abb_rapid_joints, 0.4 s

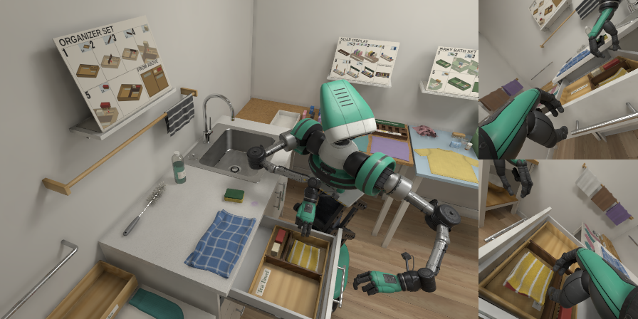R joints 86 17 -90 124 37 -84 76, 366 116 147, 9 3 -100, 86 51 9, 32, tips 15 23 124, 24 70 125, 6 70 125, -10 40 66, -22 40 59. L joints -42 60 48 103 134 -57 -76, 405 424 143, 35 -36 -87, -61 61 -50, 27, tips 15 -26 124, 24 -68 125, 6 -68 125, -10 -40 66, -21 -39 60. Torso joints 229. Base. Camera 1133 580 1164, -50 -63 -59, -79 62 1
T_ROB_R: MoveAbsJ [85.6,17.1,-89.8,124.0,36.9,-84.3,76.3], vmax, fine, tool0;
T_ROB_R: g_MoveTo 31.5;
T_ROB_R: Set_thumb [15.0,23.5,124.1];
T_ROB_R: Set_index [24.2,70.2,125.2];
T_ROB_R: Set_middle [6.4,69.9,125.3];
T_ROB_R: Set_ring [-9.7,39.8,66.0];
T_ROB_R: Set_little [-21.5,39.6,59.2];
T_ROB_L: MoveAbsJ [-42.2,60.2,47.6,102.6,134.2,-57.2,-76.4], vmax, fine, tool0;
T_ROB_L: g_MoveTo 26.8;
T_ROB_L: Set_thumb [15.1,-25.9,123.9];
T_ROB_L: Set_index [24.0,-67.5,125.3];
T_ROB_L: Set_middle [6.0,-68.0,125.3];
T_ROB_L: Set_ring [-9.7,-40.1,66.0];
T_ROB_L: Set_little [-21.2,-38.9,59.6];
Set_torso [229.4];
Set_base [0.0,0.0,0.0];

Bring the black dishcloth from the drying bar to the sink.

T_ROB_R: MoveAbsJ [92.3,20.9,-83.0,126.0,41.0,-87.3,75.4], vmax, fine, tool0;
T_ROB_R: g_MoveTo 32.4;
T_ROB_R: Set_thumb [14.7,22.9,124.1];
T_ROB_R: Set_index [24.1,70.5,125.2];
T_ROB_R: Set_middle [6.4,70.2,125.3];
T_ROB_R: Set_ring [-9.8,39.8,65.6];
T_ROB_R: Set_little [-21.4,39.3,59.2];
T_ROB_L: MoveAbsJ [-43.2,62.3,49.9,103.0,135.6,-55.8,-74.4], vmax, fine, tool0;
T_ROB_L: g_MoveTo 28.7;
T_ROB_L: Set_thumb [15.1,-24.7,123.9];
T_ROB_L: Set_index [24.0,-68.5,125.3];
T_ROB_L: Set_middle [6.0,-68.3,125.2];
T_ROB_L: Set_ring [-9.7,-40.2,66.4];
T_ROB_L: Set_little [-20.7,-39.0,59.1];
Set_torso [228.3];
